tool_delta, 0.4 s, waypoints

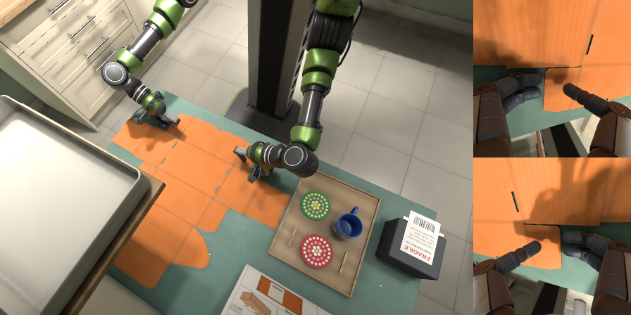R -273 745 455, 29 94 -16, -83 33 46, 30, tips 0 -24 129, 12 23 130, -12 23 130. L 6 745 301, -29 94 16, -83 -33 46, 29, tips 0 24 129, 12 -22 130, -12 -22 130. Base. Camera 753, -5 91 40, 100 5 0

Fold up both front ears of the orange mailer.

R499488506501501500501t500500500i500501499m500501499 L501512506498501500502t500500500i500499501m500499501 B500500500
